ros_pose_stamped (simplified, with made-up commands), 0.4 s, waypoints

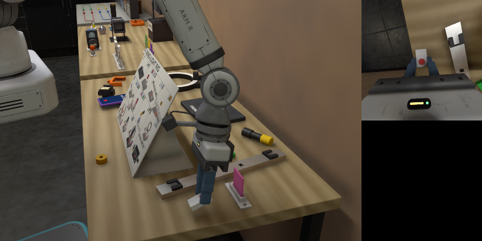R 352 -478 768, -22 -9 -97, 32 93 -16, 29. Base. Camera 31 -961 1220, 44 78 -44, 87 -50 -2
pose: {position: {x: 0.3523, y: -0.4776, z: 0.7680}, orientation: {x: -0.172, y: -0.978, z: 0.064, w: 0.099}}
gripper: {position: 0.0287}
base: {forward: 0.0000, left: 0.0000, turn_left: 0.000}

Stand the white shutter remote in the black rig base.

pose: {position: {x: 0.3472, y: -0.4968, z: 0.7850}, orientation: {x: -0.199, y: -0.963, z: 0.131, w: -0.124}}
gripper: {position: 0.0231}
